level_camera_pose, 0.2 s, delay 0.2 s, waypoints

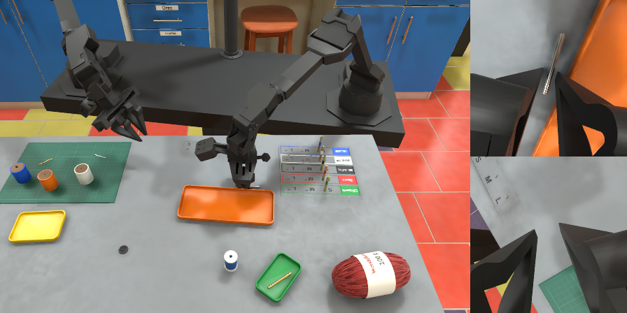R -248 621 684, 48 86 -16, -33 1 -94, 24. L 19 703 587, -1 100 -1, -5 -1 -100, 14. Camera 715, 0 72 70, 100 0 0
R438655421548586484467501406024 L505676397499600499495499400014

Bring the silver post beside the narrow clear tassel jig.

R438655421548586483467500405024 L505676397499600499496499400000
